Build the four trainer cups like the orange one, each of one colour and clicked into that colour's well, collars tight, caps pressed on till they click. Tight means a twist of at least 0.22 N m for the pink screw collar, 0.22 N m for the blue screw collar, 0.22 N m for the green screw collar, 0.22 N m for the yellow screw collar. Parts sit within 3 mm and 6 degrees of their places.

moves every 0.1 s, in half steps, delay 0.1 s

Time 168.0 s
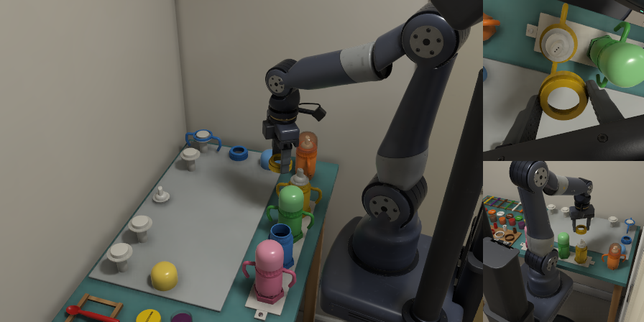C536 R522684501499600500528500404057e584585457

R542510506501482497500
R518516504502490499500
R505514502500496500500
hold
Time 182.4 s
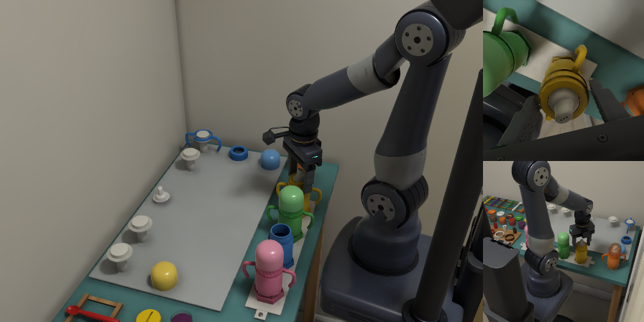C536 R532701502500600500449500586065e580585460

R500500500500400500500
R500500500500400500500
R501500502500400500500
R501498502500400500500
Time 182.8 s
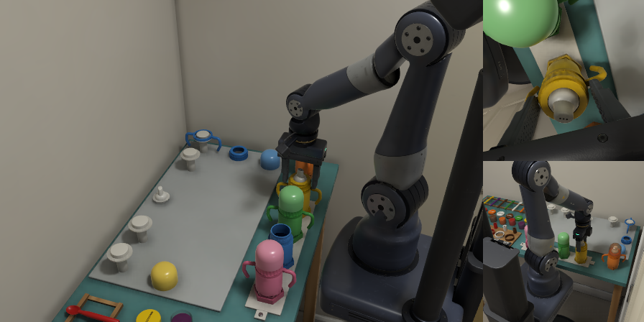C536 R532701502500600500404500528065e580585460

R500498500500402500500
R500500500500400500500
R500500500500400500500
R500500500500400500500
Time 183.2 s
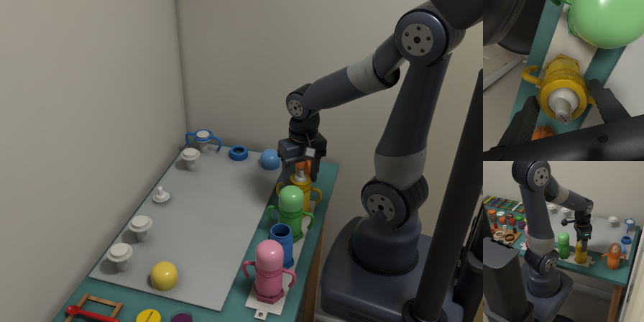C536 R532701502500600500411500455065e580585460

R500500500503400501500
R503500501503400501500
R503500501500412500500
R500500500499430498500
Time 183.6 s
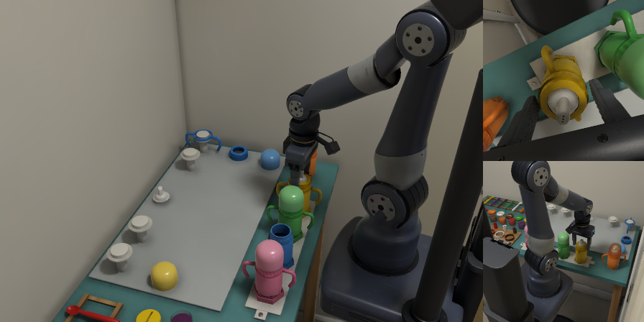C536 R532701502500600501466500406065e580585459

R498500501500452500500
R500500500500470500500
R503500501500484500500
hold
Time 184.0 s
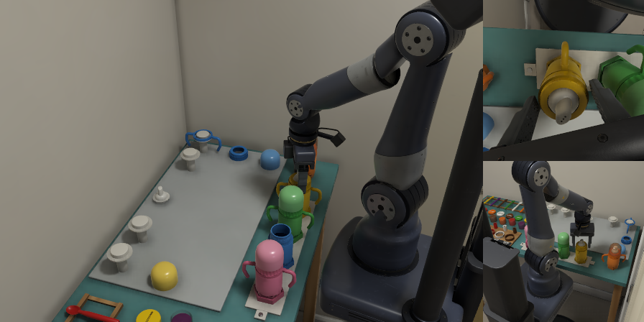C536 R532701502500600500505500400065e580585460

hold
R500498500500500500487
hold
hold
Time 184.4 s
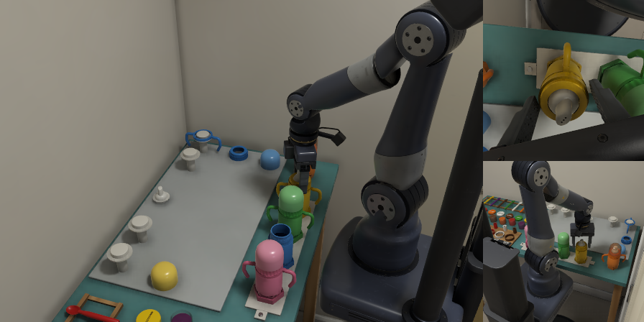C536 R532701502500600500508500400064e580585460

R500500500
R500500500500502500500
R500502500500526500500
R500502500500564500500
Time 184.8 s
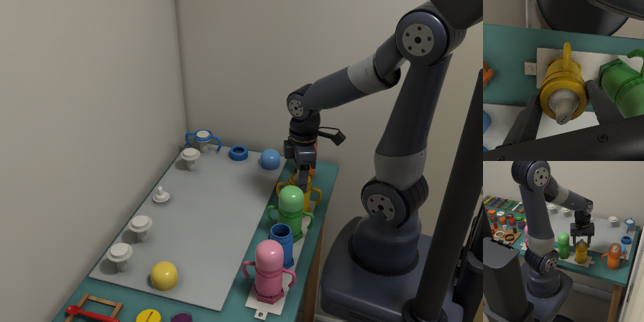C536 R532701502500600500506500400057e580585460

R500502500500588500500
R500504500500594500500
R500504500500594500500
R500504500500596500500
